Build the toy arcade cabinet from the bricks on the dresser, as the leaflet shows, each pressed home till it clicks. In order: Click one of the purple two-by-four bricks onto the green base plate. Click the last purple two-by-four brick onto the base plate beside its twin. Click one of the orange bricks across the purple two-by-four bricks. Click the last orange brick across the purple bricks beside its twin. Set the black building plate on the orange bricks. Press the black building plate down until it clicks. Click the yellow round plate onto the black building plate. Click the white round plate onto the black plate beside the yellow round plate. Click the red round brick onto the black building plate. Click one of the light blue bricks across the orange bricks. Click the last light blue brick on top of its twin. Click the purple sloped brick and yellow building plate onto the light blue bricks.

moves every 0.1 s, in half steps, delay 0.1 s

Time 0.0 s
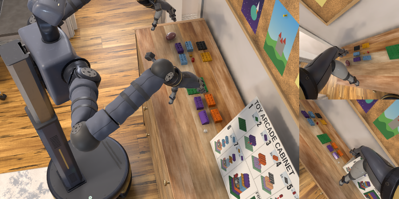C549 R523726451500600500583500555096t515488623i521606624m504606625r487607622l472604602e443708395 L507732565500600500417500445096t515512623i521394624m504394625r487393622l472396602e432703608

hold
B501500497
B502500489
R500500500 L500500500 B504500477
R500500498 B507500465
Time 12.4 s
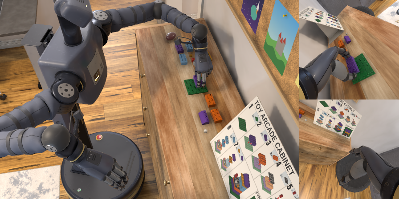C549 R458726372500600500598500478096t515488623i521606624m504606625r487607622l472604602e362708391 L547781522500600499485501599059t515490624i524416625m506416625r490458557l478459552e502745610

L504514507r500499499
L501510502
L500506500
hold
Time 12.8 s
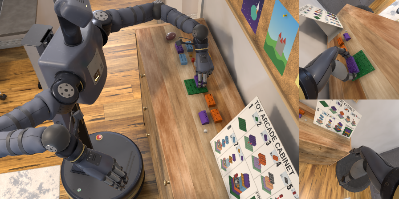C549 R458726372500600500598500478096t515488623i521606624m504606625r487607622l472604602e362708391 L548784524500600500485500599059t515490624i524416625m506416625r490458556l478458551e501746611

hold
hold
L502502499500498498500t502471495i498515499m500514497r500500501
L505506497500496498500t503459489i498521497m499520495
Lt503458489i498522497m499521495r500499500
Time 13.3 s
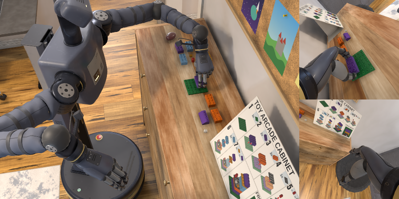C549 R458726372500600500598500478096t515488623i521606624m504606625r487607622l472604602e363708391 L548785523501600500484500599058t515489624i524416625m506416625r490458556l478458551e501746611

Lt503458488i498523496m499522494
L500500500
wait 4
L498504500500502502500
L498508500499502504500
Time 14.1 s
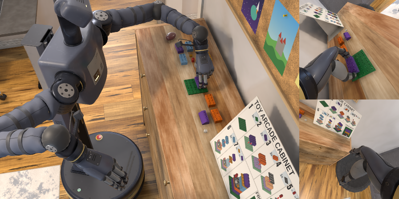C549 R458726372500600500598500478096t515488623i521606624m504606625r487607622l472604602e362708391 L549785523501600500484500599057t515489624i523417625m506417625r490457556l478458551e501746611

L500508500
L500506500
L500506500
L500510500
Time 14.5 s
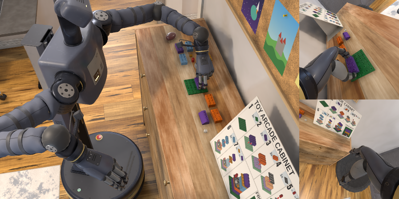C549 R458726372500600500598500478096t515488623i521606624m504606625r487607622l472604602e362708391 L548787523499600500484500599057t515489624i523417625m506417625r490457556l478458551e501747610

L500518502
L500528502
L500534502
L500538502
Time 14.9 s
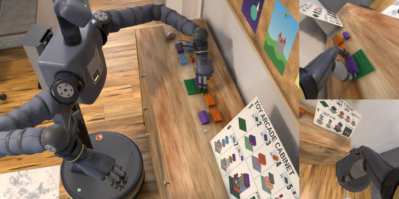C549 R457726372500600500598500478096t515488623i521606624m504606625r487607622l472604602e362708391 L548787523500600499484501599057t515489624i523417625m506417625r490457556l478458551e501748610

L500536502
hold
hold
L499518504t501477497i500511499m500510498
L499504504t500499500i500500501m500500501
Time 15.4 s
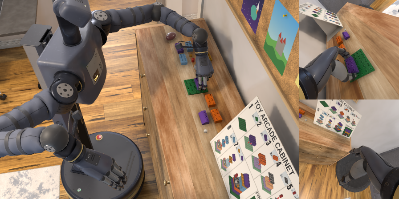C549 R457726372500600500598500478096t515488623i521606624m504606625r487607622l472604602e362708391 L548788523500600499484501599057t515490624i523418625m505418624r490457556l478458551e501748610

L501502502t500502500i500499500m500499500
L500500502t500503500i500498500m500498500
L497486503t500503500i500497500m500497500
L496468507t500508499i500493500m500492500r500501502l500501501
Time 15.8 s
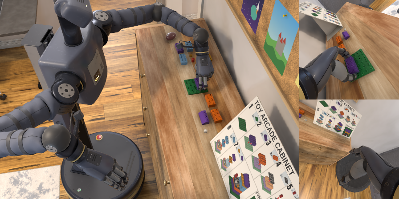C549 R458726372500600500598500478096t515488623i521606624m504606625r487607622l472604602e362708391 L549788523499600500484500599062t515493624i523415625m505416625r490457556l478458551e501748610

L493456529t500505500i500495500r500500504l500502504
L483454558500498500500t500501500i500499500m501497500r500501504l500501503e474470545
L474464593m501502501l501501505
L466474615500496500500t500498500i501501500r500503504l501501504
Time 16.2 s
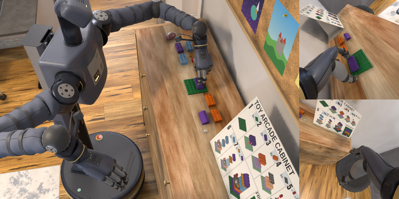C549 R458726371500600500598500478096t515488623i521606624m504606625r487607622l472604602e363708391 L547780529499600500484500599074t515498624i523410625m506408625r490457560l478460554e498744615

L462486626r500502504l501501504
L461490628500496500500r500502503l500500502
L461496626502496500500r500500502
L462500624502496500500r500500502
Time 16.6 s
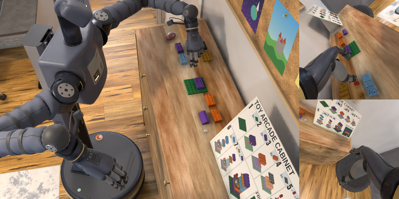C549 R458726372500600500598500478096t515488623i521606624m504606625r487607622l472604602e363708391 L539776555500600499481501598071t515497624i524411625m506411626r490460564l479461559e481740633

L465506621
L467510613500496500500
L475514591
L481516567
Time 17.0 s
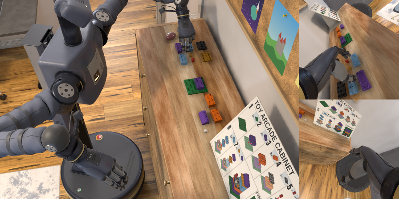C549 R458726372500600500598500478096t515488623i521606624m504606625r487607622l472604602e363708391 L531777580500600500478500598071t515496624i524411625m506411626r490460566l479461559e461733644

L488518540
L495518521
L498516508
L499512504
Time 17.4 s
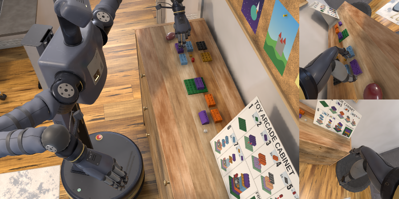C549 R458726372500600500598500478096t515488623i521606624m504606625r487607622l472604602e363708391 L528780590500600500478500598070t515496624i524411625m506411626r490460566l479461559e454729646

L500508500
L500504500500498500500
hold
hold
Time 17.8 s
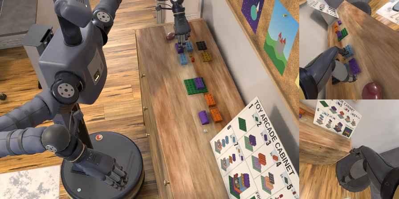C549 R458726372500600500598500478096t515488623i521606624m504606625r487607622l472604602e363708391 L528782591500600500477500597070t515496624i524411625m506411626r490460566l479461559e453729646

hold
L503508497
L505516495
L505522497
L502524499
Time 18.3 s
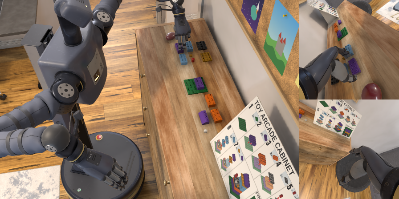C549 R458726372500600500598500478096t515488623i521606624m504606625r487607622l472604602e363708391 L528784590500600500477500597070t515496624i524411625m506411626r490460566l479461559e454730646

L500522500
L500516500
L500510500
hold
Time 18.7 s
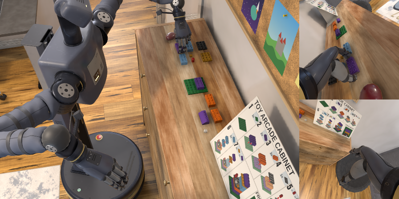C549 R458726372500600500598500478096t515488623i521606624m504606625r487607622l472604602e363708391 L529788590500600500477500597070t515496624i524411625m506411626r490460566l479461559e455730645

L500502500
hold
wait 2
Lt500490500i500509500m500508499
Lt500496500i500502500m500501499
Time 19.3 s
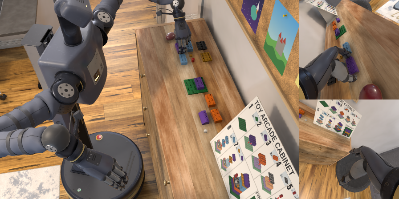C549 R458726372500600500598500478096t515488623i521606624m504606625r487607622l472604602e363708391 L529789590500600500477500597070t515496624i524411625m506411626r490460566l479461559e455731645

Lt500490500i499504500m500504499r500499499l500500499
Lt500496500m500502500l501500500
Lt501490500i500507500m500506500r500500498l500500499
Lt501484499i500510499m500509499r500500497l500500497
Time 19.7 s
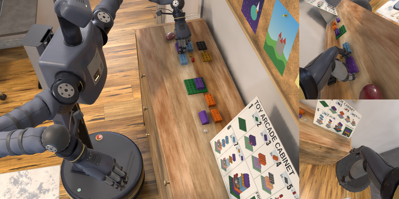C549 R458726372500600500598500478096t515488623i521606624m504606625r487607622l472604602e363708391 L529789590500600500477500597061t515491624i523415625m506415625r490459565l479461559e455730645

L500492500t501482499i500510500m500509499l501500497
L500478500t501481498i499510499m500509499r500500497
L501464490r500500497l501499498
L503452474l500500498
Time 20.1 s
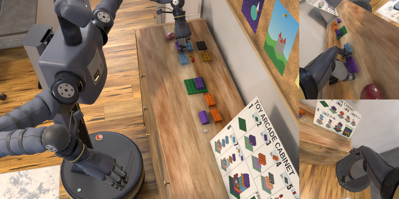C549 R458726372500600500598500478096t515488623i521606624m504606625r487607622l472604602e363708391 L529786590500600500477500597059t515490624i524417625m507416625r491460562l479461556e455730646

L508450444500502500500r499500497l500500498
L515462411l500500498
L517478387500504500500r500499497l500499498e575528472
L519486379500504500500e582528463
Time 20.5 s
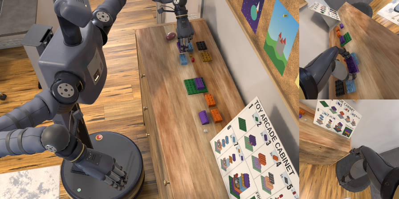C549 R458726372500600500598500478096t515488623i521606624m504606625r487607622l472604602e363708391 L531777576500600500478500598059t515490624i524417625m507416625r490460558l479460553e461733644

L519490379500504500500e586526454
L516496380r499499499l500499499e586526446
L516500380500502500500e583520441
L516504380498504500500e581520432
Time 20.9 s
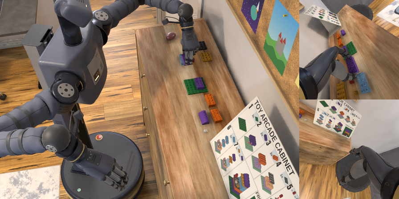C549 R458726372500600500598500478096t515488623i521606624m504606625r487607622l472604602e362708391 L535776550500600500481499598059t515490624i524417625m507416625r490458557l478459551e479739634

L517508387r500498499
L514514396500502498500
L512520421500502498500
L507524448
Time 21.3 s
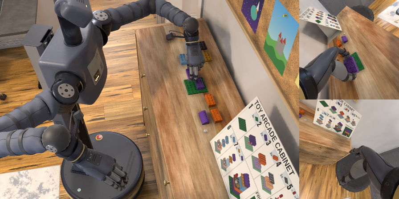C549 R458726372500600500598500478096t515488623i521606624m504606625r487607622l472604602e363708391 L538778527500600501483499599058t515490624i524417625m507416625r490457556l478459551e495743619

L503526474
L501522490
L500516498
L500512500
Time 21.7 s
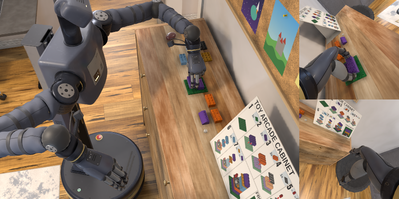C549 R458726372500600500598500478096t515488623i521606624m504606625r487607622l472604602e363708391 L539783521500600500483500599058t515490624i524417625m507416625r490457556l478459551e499746613

hold
L500502502
hold
hold
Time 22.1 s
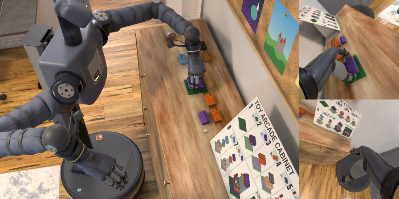C549 R458726372500600500598500478096t515488623i521606624m504606625r487607622l472604602e363708391 L539784521500600500483500599058t515490624i524417625m507416625r490457556l478459551e499747614

hold
L501502502t502471495i499515499m499514497r500500501
L505506503t504458489i498521497m499520495
Lt504458489i498522497
Lt504457488i498523496m499522494r500500499
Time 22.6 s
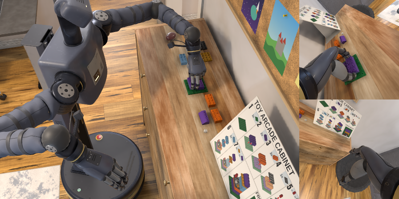C549 R458726372500600500598500478096t515488623i521606624m504606625r487607622l472604602e363708391 L540785522500600500483500599057t515489624i524417625m506416625r490457557l478459551e499747614

L500500500500500498500
hold
hold
hold
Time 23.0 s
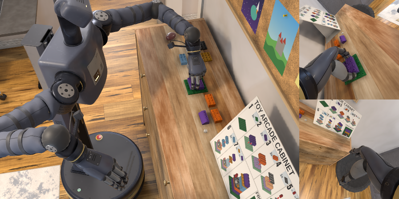C549 R458726372500600500598500478096t515488623i521606624m504606625r487607622l472604602e363708391 L540785522501600501483500599057t515489625i523417625m506417625r490457556l478459551e499747614

hold
L501504502500500502500
L501506502499500504500
L502506500
L502506500t502458488
L502508500
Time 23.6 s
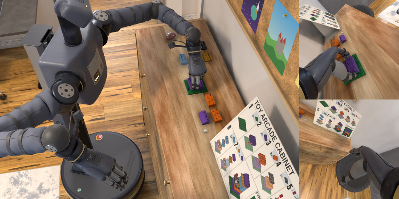C549 R458726372500600500598500478096t515488623i521606624m504606625r487607622l472604602e363708391 L540786522499600500483500599057t515489625i523417625m506417625r490457556l478459551e499747614

L500510500
L500518500
L500526500
L500532500
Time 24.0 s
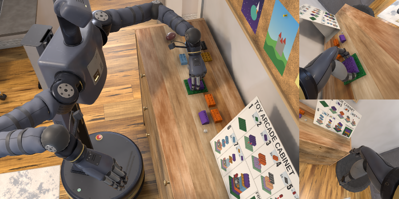C549 R458726372500600500598500478096t515488623i521606624m504606625r487607622l472604602e363708391 L540787522500600500483500599057t514489624i523417625m506417625r490457556l478459551e499748614

L500536502t503456488i499522497m500520496
L501532502503502503500
L501532502
hold
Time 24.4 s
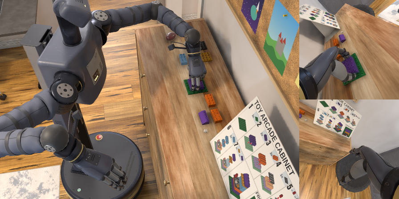C549 R457726372500600500598500478096t515488623i521606624m504606625r487607622l472604602e363708391 L540788522500600500483500599057t514490624i523418625m506418624r490457556l478459551e499748613

hold
L500516502t502477497i499511499m500510498
L500504502t500501500i500501500m500501500
L500502502t500502500i500499500m500499500
L500500502t500502500i500498500m500498500
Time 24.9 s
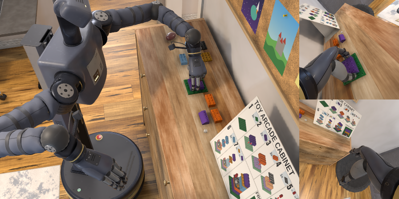C549 R458726372500600500598500478096t515488623i521606624m504606625r487607622l472604602e362708391 L540788522499600501483499599059t515491624i523417625m506417624r490457556l478459551e499748613

L500488502t500502500i500496500m500496500
L500472498t500508499i500492500m500492500r500501502l500501501
L510456486t500505500i500494501m500494501r500503503l501503503e514478487
L522448469t500502500i500499500m500498500r500501505l501502505e527474468
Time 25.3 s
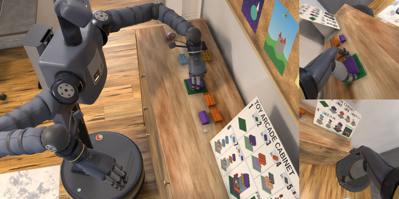C549 R458726372500600500598500478096t515488623i521606624m504606625r487607622l472604602e363708391 L540785522499600501484499599069t515496624i524412625m506412624r490457556l478459551e499747613

L542456442500498500500t500498500m500502500r500501503e540480440
L557472422m500502500r500500502l500500502
L562490419499498498500t500498500r500500502l500500502
L553506429499498498500r500500502
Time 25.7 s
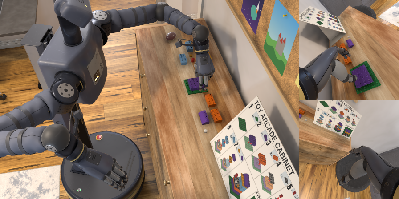C549 R458726372500600500598500478096t515488623i521606624m504606625r487607622l472604602e363708391 L549776511499600501483499599071t515497624i523411625m506411625r490459561l479461556e507743601

L540516448r500500502
L525520467r500500502l500500502
L513522483499498498500r500500502
L506520493r500500502
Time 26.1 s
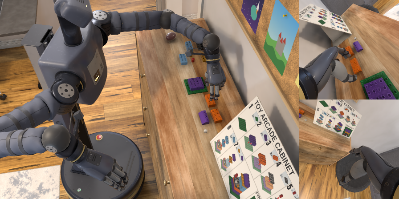C549 R458726372500600500598500478096t515488623i521606624m504606625r487607622l472604602e363708391 L558779499499600500482500598070t515496624i523411625m506411625r490459564l478461558e512744587

L502514499
L500508502r500501501l501500501
L500506502
hold
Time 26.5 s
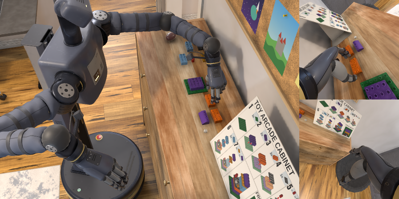C549 R458726372500600500598500478096t515488623i521606624m504606625r487607622l472604602e363708391 L558782498500600500481500598070t515496624i523411625m506411625r490459566l479461559e512746587

hold
hold
L499508498500502500500
L499516496
L499522496502502500500
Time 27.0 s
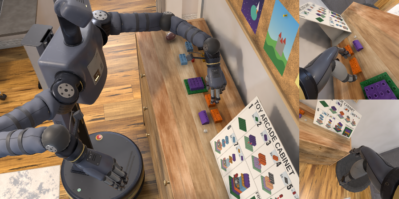C549 R458726372500600500598500478096t515488623i521606624m504606625r487607622l472604602e363708391 L558783498500600500482500598070t515496624i523411625m506411625r490460566l479461560e512746587

L500524498500502500500
L500522500500502500500
L500516502
L500510500
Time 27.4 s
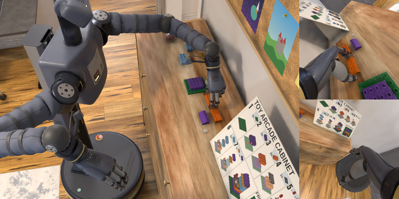C549 R458726372500600500598500478096t515488623i521606624m504606625r487607622l472604602e363708391 L558788497500600500483500599070t515496624i523411625m506411625r490460566l479461560e512748586

L500506500
hold
hold
hold
Lt500490500i500509500m500508500
